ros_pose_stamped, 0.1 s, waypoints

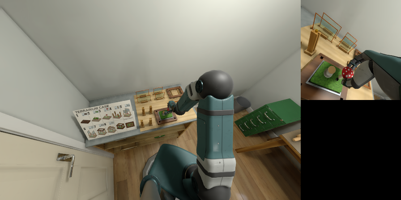R 460 259 972, 0 1 -100, 86 50 1, 38, tips 15 19 125, 24 72 125, 6 72 125. Base. Head 28 56. Camera 1 206 1756, 49 27 -83, 48 -88 0
pose: {position: {x: 0.4596, y: 0.2593, z: 0.9724}, orientation: {x: -0.499, y: -0.867, z: -0.006, w: 0.003}}
gripper: {position: 0.0376}
thumb: {thumb_x: 0.0152, thumb_y: 0.0195, thumb_z: 0.1247}
index: {index_x: 0.0237, index_y: 0.0722, index_z: 0.1253}
middle: {middle_x: 0.0065, middle_y: 0.0720, middle_z: 0.1253}
base: {forward: 0.0000, left: 0.0000, turn_left: 0.000}
head: {pan: 0.496, tilt: 0.977}

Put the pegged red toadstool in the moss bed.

pose: {position: {x: 0.4551, y: 0.2593, z: 0.9678}, orientation: {x: -0.497, y: -0.868, z: -0.002, w: 0.004}}
gripper: {position: 0.0226}
thumb: {thumb_x: 0.0146, thumb_y: 0.0254, thumb_z: 0.1237}
index: {index_x: 0.0240, index_y: 0.0700, index_z: 0.1254}
middle: {middle_x: 0.0065, middle_y: 0.0702, middle_z: 0.1253}
head: {pan: 0.494, tilt: 0.977}
